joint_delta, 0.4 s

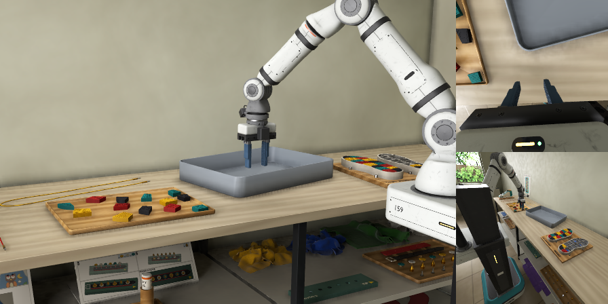R joints 58 35 100 0 45 29, 347 -466 128, 0 -1 -100, -100 -6 0, 49. Torso joints 507. Base. Camera 1242 1019 492, -46 -87 -19, -88 47 1

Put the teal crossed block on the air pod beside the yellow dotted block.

R414568372509558576500 B500500500
